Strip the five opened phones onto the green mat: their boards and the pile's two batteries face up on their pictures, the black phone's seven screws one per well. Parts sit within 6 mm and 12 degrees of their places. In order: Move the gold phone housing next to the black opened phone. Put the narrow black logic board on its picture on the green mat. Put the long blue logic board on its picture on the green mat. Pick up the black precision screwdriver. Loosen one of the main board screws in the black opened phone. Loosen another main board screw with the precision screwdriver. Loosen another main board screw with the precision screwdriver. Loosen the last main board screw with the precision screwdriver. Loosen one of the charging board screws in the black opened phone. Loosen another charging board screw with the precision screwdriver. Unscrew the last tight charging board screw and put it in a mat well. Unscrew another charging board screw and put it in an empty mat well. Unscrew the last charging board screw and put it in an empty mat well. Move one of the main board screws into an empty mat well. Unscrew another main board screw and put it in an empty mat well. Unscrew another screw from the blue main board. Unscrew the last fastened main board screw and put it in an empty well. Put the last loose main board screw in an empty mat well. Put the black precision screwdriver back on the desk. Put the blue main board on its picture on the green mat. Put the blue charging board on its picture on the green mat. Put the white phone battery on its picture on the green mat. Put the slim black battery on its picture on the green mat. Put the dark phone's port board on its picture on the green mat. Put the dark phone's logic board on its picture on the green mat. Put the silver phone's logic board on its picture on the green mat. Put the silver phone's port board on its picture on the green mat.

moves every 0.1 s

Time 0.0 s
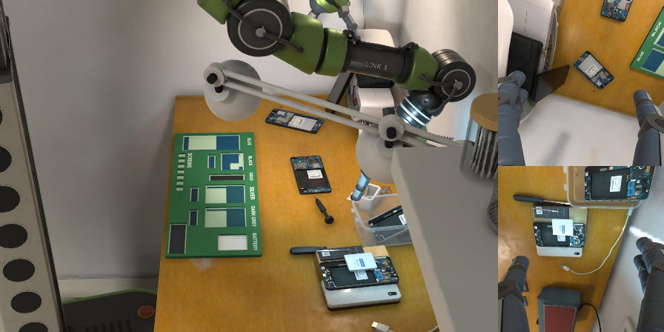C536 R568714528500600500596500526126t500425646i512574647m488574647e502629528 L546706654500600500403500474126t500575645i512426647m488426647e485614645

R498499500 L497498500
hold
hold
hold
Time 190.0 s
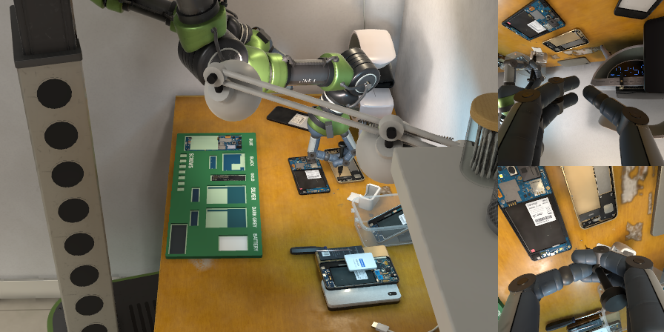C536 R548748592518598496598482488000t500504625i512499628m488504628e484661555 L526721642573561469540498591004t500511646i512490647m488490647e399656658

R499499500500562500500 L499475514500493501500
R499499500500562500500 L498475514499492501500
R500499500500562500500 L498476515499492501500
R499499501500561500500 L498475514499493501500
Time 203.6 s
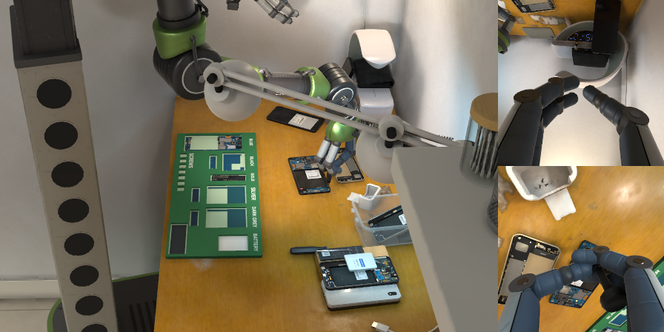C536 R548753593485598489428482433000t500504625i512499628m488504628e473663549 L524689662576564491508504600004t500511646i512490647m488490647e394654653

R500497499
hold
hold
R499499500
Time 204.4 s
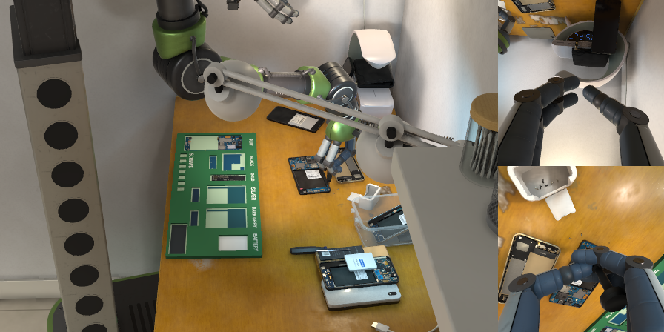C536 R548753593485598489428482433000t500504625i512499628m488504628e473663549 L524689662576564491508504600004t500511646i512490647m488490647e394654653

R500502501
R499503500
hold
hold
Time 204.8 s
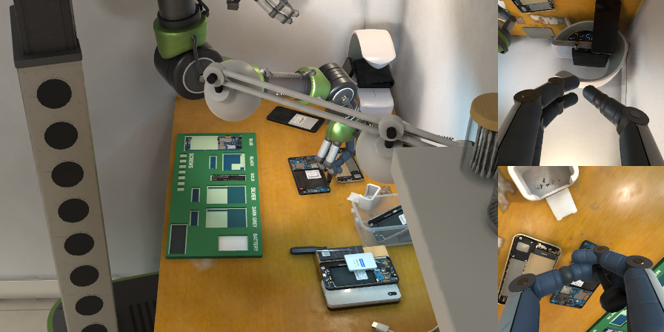C536 R548753593485598489428482433000t500504625i512499628m488504628e473663549 L524689662576564491508504600004t500511646i512490647m488490647e394654653

hold
hold
hold
hold
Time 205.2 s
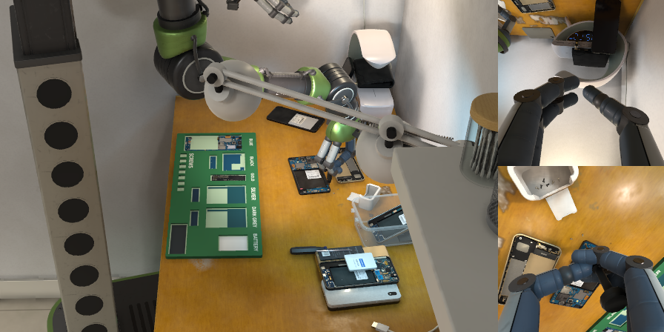C536 R548753593485598489428482433000t500504625i512499628m488504628e473663549 L524689662576564491508504600004t500511646i512490647m488490647e394654653

hold
R499499499
R499498499
R499497499
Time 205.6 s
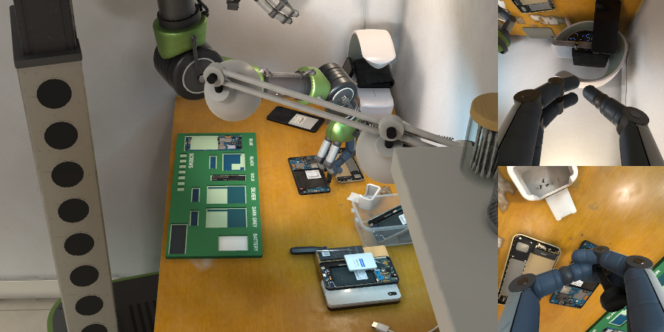C536 R548753593485598489428482433000t500504625i512499628m488504628e473663549 L524689662576564491508504600004t500511646i512490647m488490647e394654653

hold
hold
hold
R499499500
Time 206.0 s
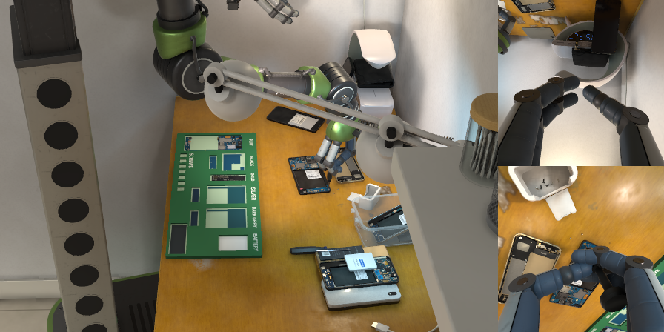C536 R548753593485598489428482433000t500504625i512499628m488504628e473663549 L524689662576564491508504600004t500511646i512490647m488490647e394654653

hold
hold
R500500499
hold
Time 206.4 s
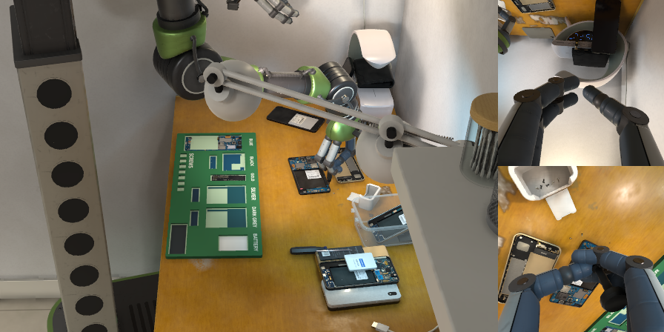C536 R548753593485598489428482433000t500504625i512499628m488504628e473663549 L524689662576564491508504600004t500511646i512490647m488490647e394654653

R500502499
R499503500
hold
hold
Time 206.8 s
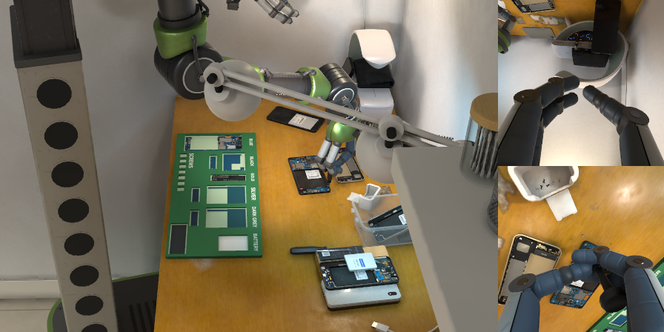C536 R548753593485598489428482433000t500504625i512499628m488504628e474663549 L524689662576564491508504600004t500511646i512490647m488490647e394654653

hold
hold
R497501501500479500500
R495501504500457500500
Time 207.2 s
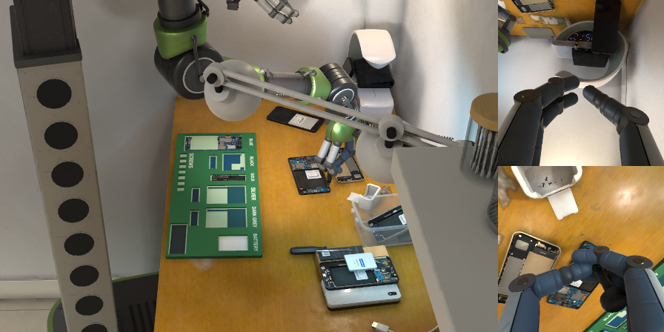C536 R548754593486598487436481426000t500504625i512499628m488504628e474663550 L524689662576564491508504600004t500511646i512490647m488490647e394654653

R492501505500437500500
R490500504501429500500
R489500502501425501500
R489500499501423501500
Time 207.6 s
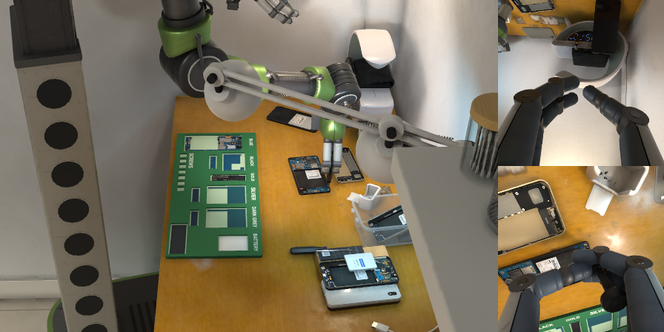C536 R545753594500598481510481402000t500504625i512499628m488504628e476662551 L524689662576564491508504600004t500511646i512490647m488490647e394654653

R489501497501423501500
R490501495501423501500
R491500493500424501500
R493500491500424501500
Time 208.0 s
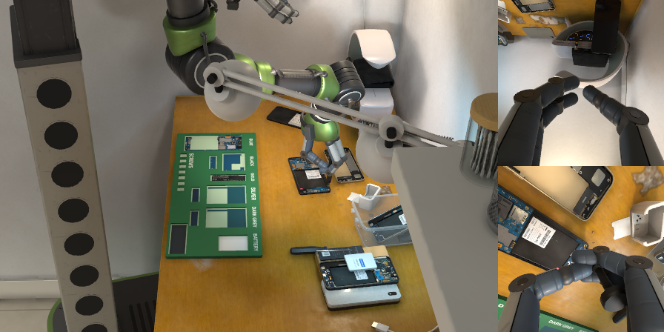C536 R543753592515598488582481447000t500504625i512499628m488504628e478662552 L524689662576564491508504600004t500511646i512490647m488490647e394654653

R495501489500424501500
R497500488499423502500
R499500488499423501500
R502500489499423501500
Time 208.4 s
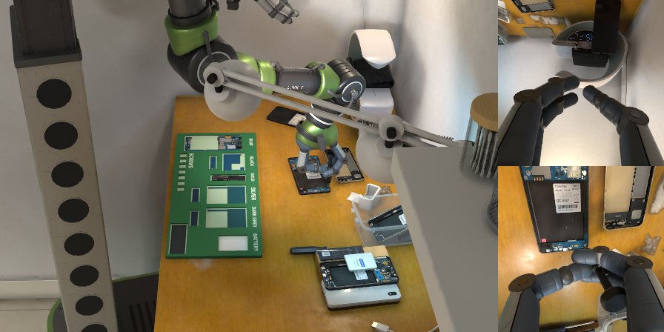C536 R542753589519598504593481531000t500504625i512499628m488504628e479662553 L524689662576564491508504600004t500511646i512490647m488490647e394654653

R505500490499424501500
R507500491499424500500
R508501493499424500500
R509501495499423499500
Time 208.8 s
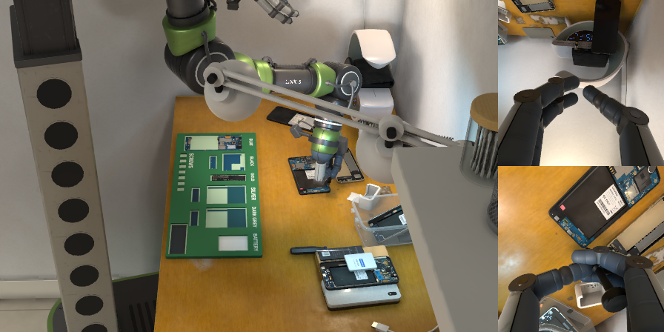C536 R545753587508598517535481592000t500504625i512499628m488504628e478662553 L524689662576564491508504600004t500511646i512490647m488490647e394654653

R510500497499423499500
R510500499499423499500
R510500502499424499500
R509500504499424499500
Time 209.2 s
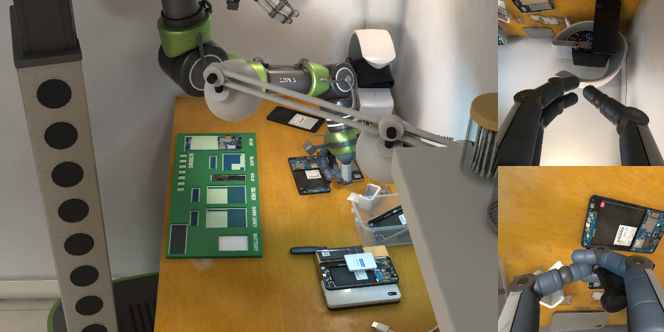C536 R548753587492598517450481584000t500504625i512499628m488504628e475662551 L524689662576564491508504600004t500511646i512490647m488490647e394654653

R507500507499424499500
R506500508500424499500
R504500509500427499500
R502501509500431499500
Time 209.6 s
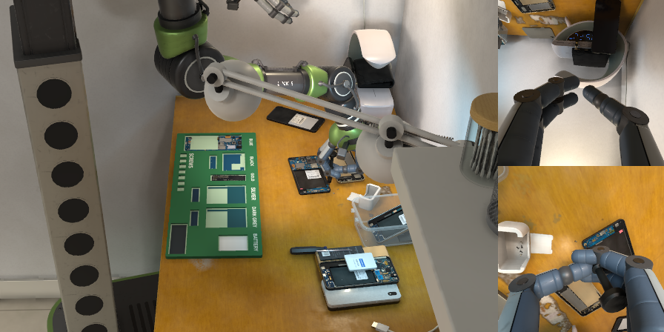C536 R549753590481598505403481515000t500504625i512499628m488504628e474662550 L524689662576564491508504600004t500511646i512490647m488490647e394654653

R500500508500442499500
R499500504501463499500
R498500500501482499500
R497498499
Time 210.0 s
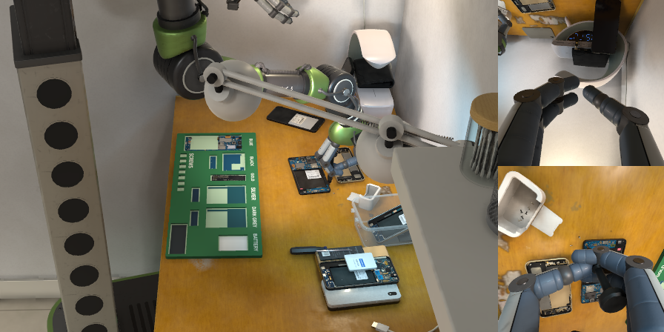C536 R550753591482598497405482473000t500504625i512499628m488504628e473663550 L524689662576564491508504600004t500511646i512490647m488490647e394654653

R498496499
R499495499
R499495499
hold
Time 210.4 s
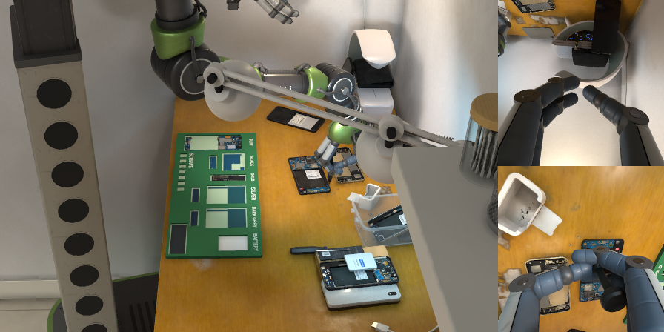C536 R549752591482598497405482473000t500504625i512499628m488504628e472663549 L524689662576564491508504600004t500511646i512490647m488490647e394654653

R499498500
hold
hold
hold
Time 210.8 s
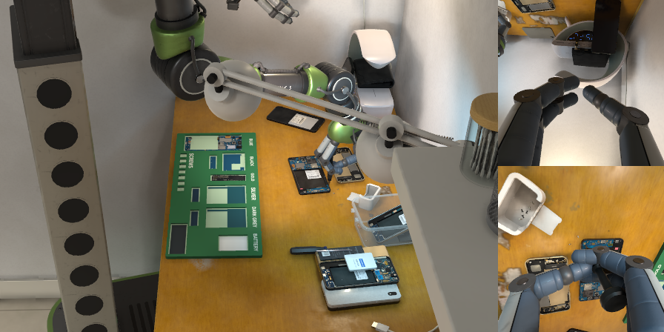C536 R549752591482598497405482473000t500504625i512499628m488504628e472663549 L524689662576564491508504600004t500511646i512490647m488490647e394654653

R500499497500521500500
R499499494500542500500
R499499491500560500500
R498499491500569500500
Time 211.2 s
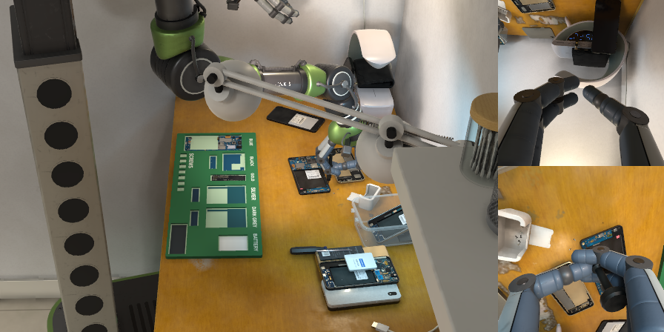C536 R549752590482598506404481519000t500504625i512499628m488504628e472663549 L524689662576564491508504600004t500511646i512490647m488490647e394654653

R496499491500574499500
R495499493499576499500
R493500493499576499500
R492500495499576500500
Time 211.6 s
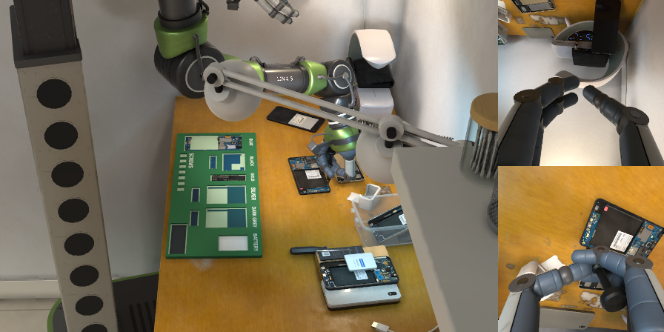C536 R547752587494598518453482587000t500504625i512499628m488504628e474662550 L524689662576564491508504600004t500511646i512490647m488490647e394654653

R490500497500576500500
R490499499500576500500
R490499501500576501500
R491499503500576501500
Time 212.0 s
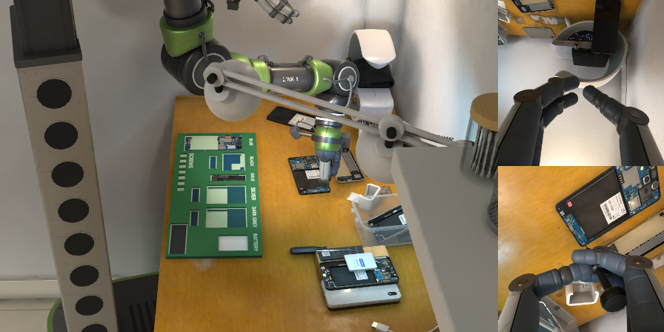C536 R544752587510598516538481590000t500504625i512499628m488504628e477662552 L524689662576564491508504600004t500511646i512490647m488490647e394654653

R492499505500576501500
R493500506500576501500
R494500507500576501500
R497499508500576501500
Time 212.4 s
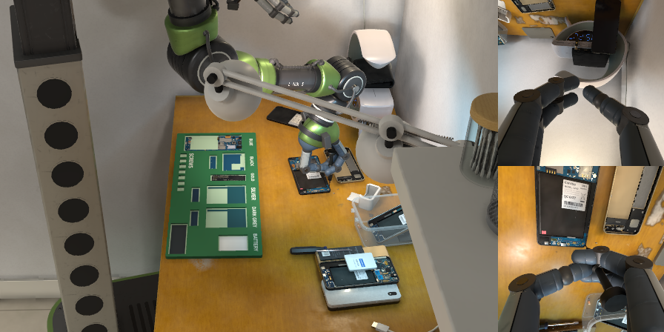C536 R543752590519598503594481527000t500504625i512499628m488504628e479662553 L525689662576564491508504600004t500511646i512490647m488490647e394654653

R499499509500576501500
R501499509500576500500
R502499508500577500500
R504499507500577500500
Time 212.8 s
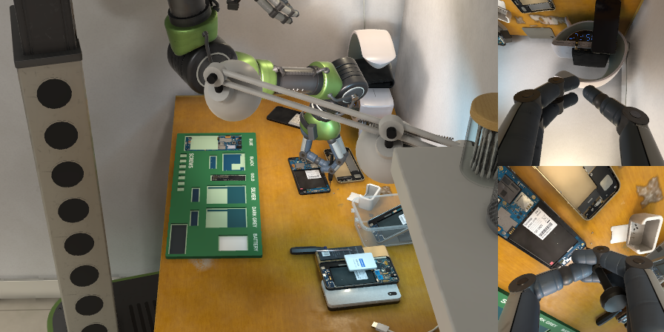C536 R543752592514598487580481443000t500504625i512499628m488504628e479662552 L525689662576564491508504600004t500511646i512490647m488490647e394654653

R506499506501576500500
R507499504501576500500
R507500502501576499500
R508499500501576499500
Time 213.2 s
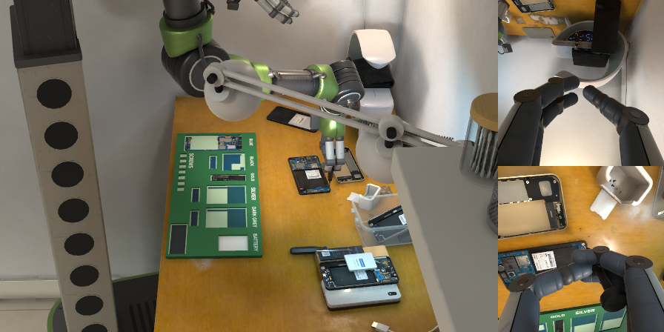C536 R546752594498598481505481402000t500504625i512499628m488504628e477662551 L525689662576564491508504600004t500511646i512490647m488490647e394654653

R508499498501574499500
R507499497501571499500
R506499497501560499500
R503500499500538499500
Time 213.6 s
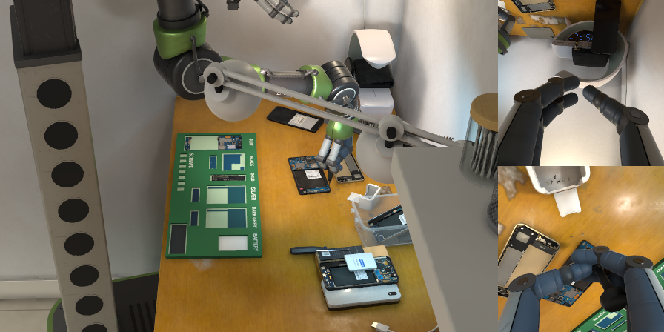C536 R548752593486598488434482427000t500504625i512499628m488504628e473663549 L524689662576564491508504600004t500511646i512490647m488490647e394654653

R501501499500518500500
R499502499
R499502499
hold
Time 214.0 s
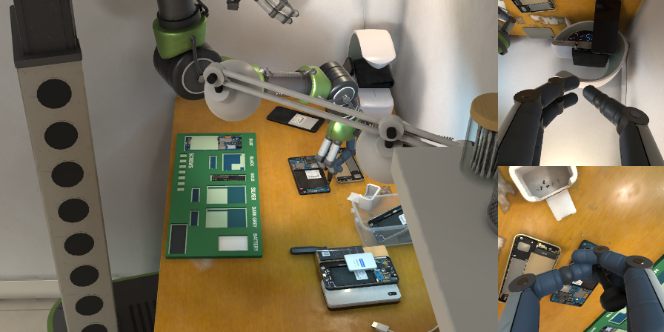C536 R548753593485598489428482433000t500504625i512499628m488504628e473663549 L525689662576564491508504600004t500511646i512490647m488490647e394654653

hold
hold
R499500500
hold
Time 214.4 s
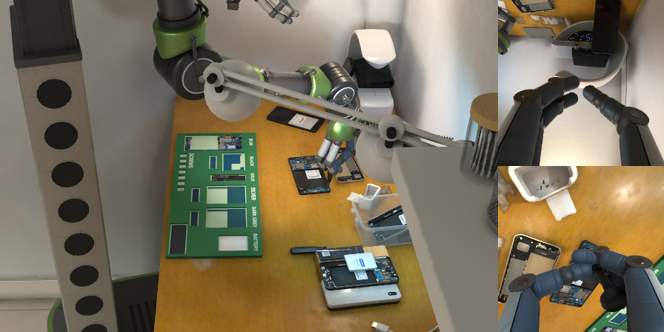C536 R548753593485598489428482433000t500504625i512499628m488504628e473663549 L524689662576564491508504600004t500511646i512490647m488490647e394654653

R500502500
R500503500
hold
hold
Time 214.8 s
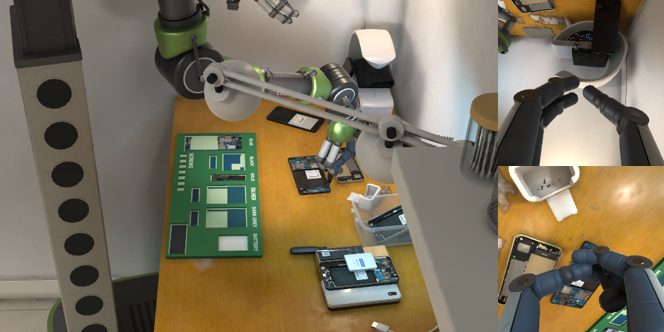C536 R549753593485598489428482433000t500504625i512499628m488504628e474662550 L524689662576564491508504600004t500511646i512490647m488490647e394654653

hold
R496501502500479500500
R494501504500457500500
R492500505500437500500
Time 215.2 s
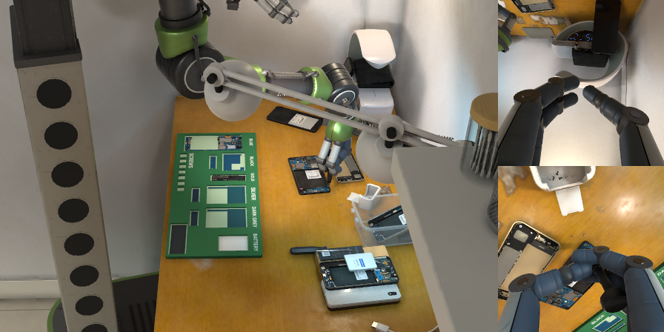C536 R548753594488598485449481416000t500504625i512499628m488504628e474662550 L524689662576564491508504600004t500511646i512490647m488490647e394654653

R490500504501429500500
R489500502501425500500
R488500500501423501500
R489500497501423501500
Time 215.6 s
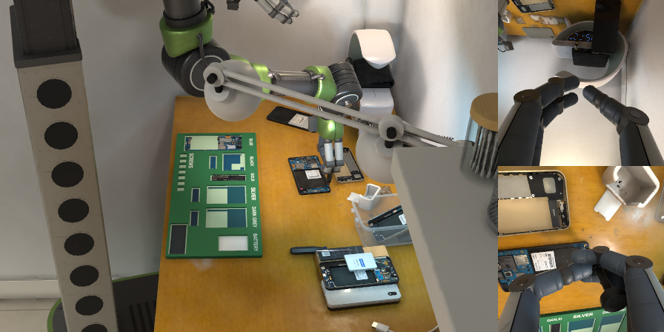C536 R545753594504598481532481407000t500504625i512499628m488504628e477662551 L524689662576564491508504600004t500511646i512490647m488490647e394654653

R489500495501423501500
R491500492501424501500
R492501491500424501500
R494501490499424501500
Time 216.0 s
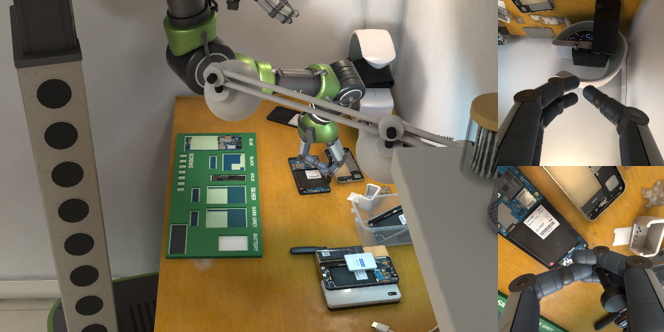C536 R542753592518598492592481466000t500504625i512499628m488504628e479662552 L524689662576564491508504600004t500511646i512490647m488490647e394654653

R497500489499423501500
R499500488499423501500
R502500488499424501500
R505500489499424501500
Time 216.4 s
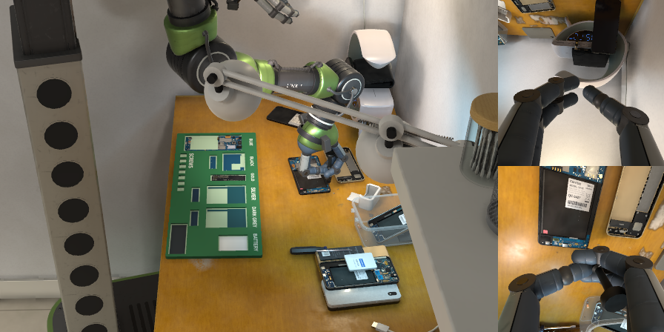C536 R543753589517598509584481551000t500504625i512499628m488504628e479662553 L524689662576564491508504600004t500511646i512490647m488490647e394654653

R507500491499424500500
R508501493499423500500
R509501495499423500500
R510500497498424500500
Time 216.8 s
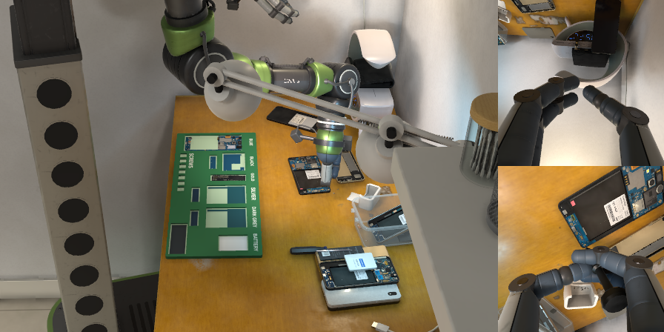C536 R545753587504598519513481597000t500504625i512499628m488504628e477662552 L524689662576564491508504600004t500511646i512490647m488490647e394654653

R510500499499424499500
R510500502499424499500
R509500505500423499500
R508500507500424499500
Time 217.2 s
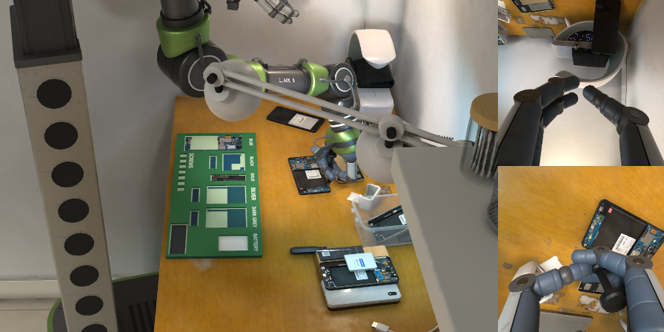C536 R548753588488598515432481571000t500504625i512499628m488504628e475662551 L524689662576564491508504600004t500511646i512490647m488490647e394654653

R506500509500424499500
R504500509500427499500
R502500509500431499500
R500500507501442499500
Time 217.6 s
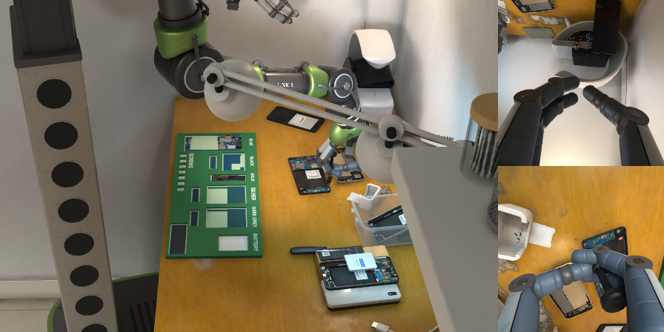C536 R550753591481598501402481496000t500504625i512499628m488504628e474663550 L524689662576564491508504600004t500511646i512490647m488490647e394654653

R499500504501463498500
R498500501501482499500
R498498499
R499496498
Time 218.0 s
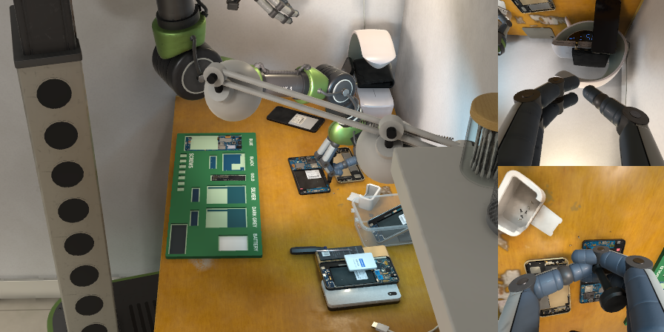C536 R549753591482598497406482473000t500504625i512499628m488504628e473663549 L524689662576564491508504600004t500511646i512490647m488490647e394654653

R499495499
R499495499
hold
hold
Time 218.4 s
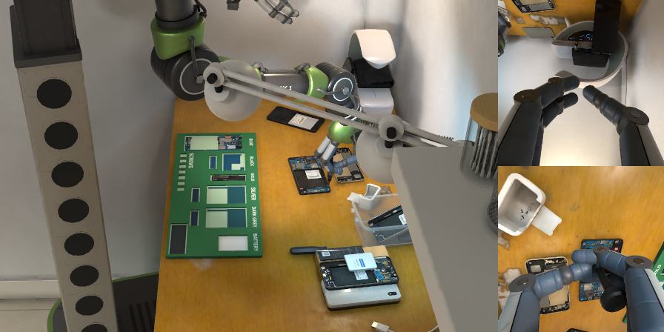C536 R549752591482598497406482473000t500504625i512499628m488504628e472663549 L524689662576564491508504600004t500511646i512490647m488490647e394654653

hold
R500499497500521500500
R500499494500542500500
R499499492500560500500
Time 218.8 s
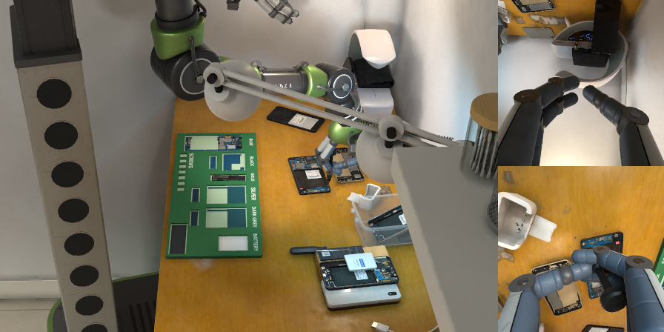C536 R549752590481598503402481500000t500504625i512499628m488504628e472663549 L524689662576564491508504600004t500511646i512490647m488490647e394654653

R497499491499569499500
R496499491499574499500
R495499492499576499500
R493499493500576499500
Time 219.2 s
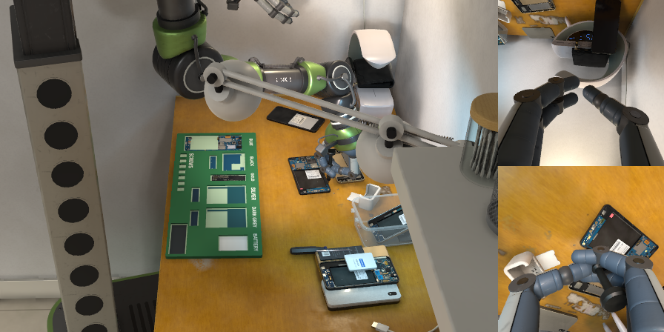C536 R548752588490598516435481574000t500504625i512499628m488504628e473663550 L524689662576564491508504600004t500511646i512490647m488490647e394654653

R492500495500576500500
R490500497500576500500
R490499500499576500500
R490499502499576501500
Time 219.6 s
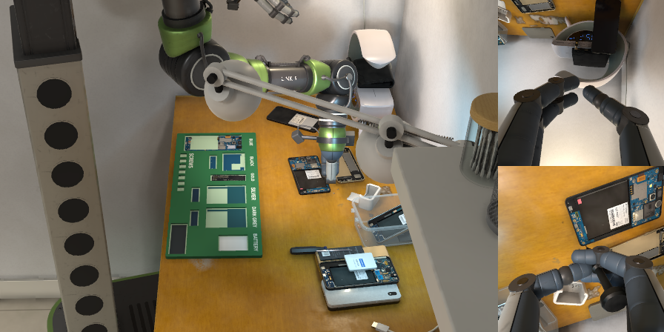C536 R545752587506598518517481597000t500504625i512499628m488504628e476662552 L524689662576564491508504600004t500511646i512490647m488490647e394654653

R490499503500576501500
R492499505500576501500
R493500506500576501500
R495500508500576501500
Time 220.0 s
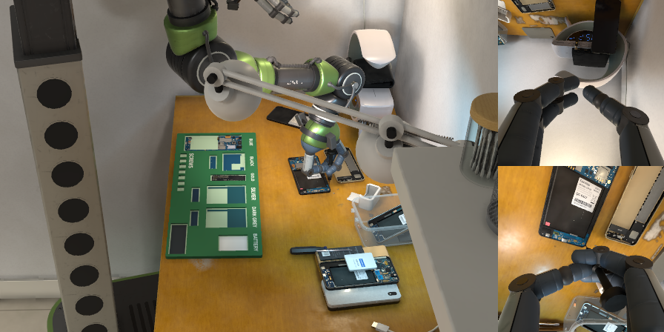C536 R543752589517598507586481547000t500504625i512499628m488504628e479662553 L525689662576564491508504600004t500511646i512490647m488490647e394654653

R497499508500576500500
R499499509500576500500
R501499509500577500500
R502499508501577500500
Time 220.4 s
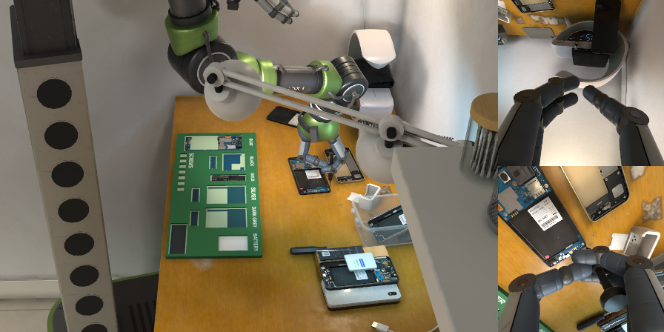C536 R543752592516598490591481462000t500504625i512499628m488504628e479662553 L525689662576564491508504600004t500511646i512490647m488490647e394654653

R504499507501576500500
R506499505501576500500
R507500504501576500500
R508500502501576500500
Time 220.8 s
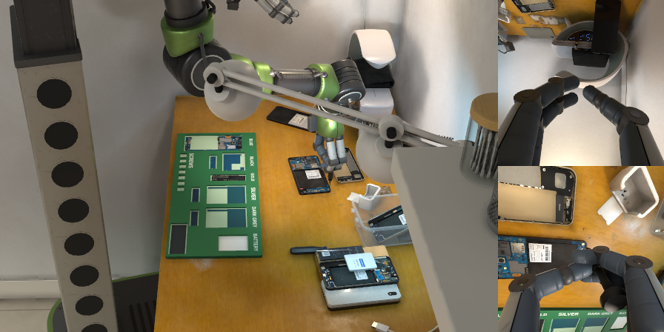C536 R545752594503598481527481406000t500504625i512499628m488504628e477662551 L525689662576564491508504600004t500511646i512490647m488490647e394654653

R509499500501576500500
R508499498500575499500
R507499496500573499500
R506499497501560499500
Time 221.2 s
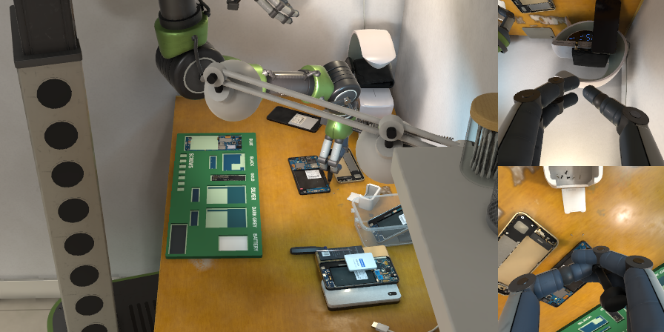C536 R548752593487598485445481419000t500504625i512499628m488504628e474662550 L525689662576564491508504600004t500511646i512490647m488490647e394654653

R504500499501538499500
hold
R499502500
R499502499
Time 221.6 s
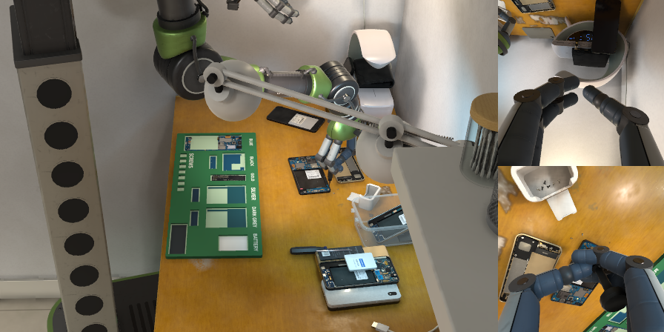C536 R549752593485598490428482433000t500504625i512499628m488504628e473663549 L524689662576564491508504600004t500511646i512490647m488490647e394654653

hold
hold
hold
R498500500
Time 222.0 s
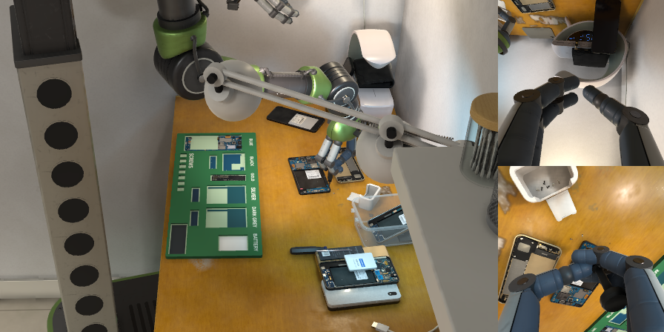C536 R549753593485598489428482433000t500504625i512499628m488504628e473663549 L524689662576564491508504600004t500511646i512490647m488490647e394654653

hold
R498502500
R499503500
hold
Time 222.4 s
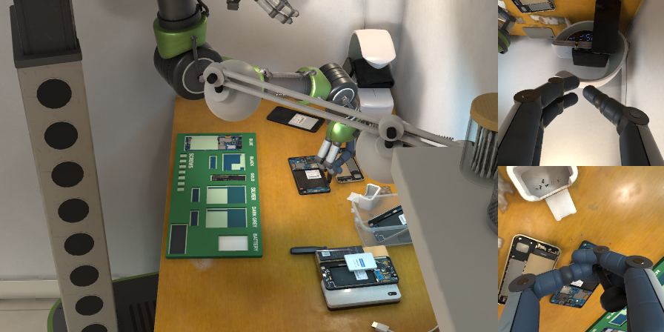C536 R548753593485598489428482433000t500504625i512499628m488504628e473663549 L524689662576564491508504600004t500511646i512490647m488490647e394654653

hold
hold
hold
R497500502500478500500
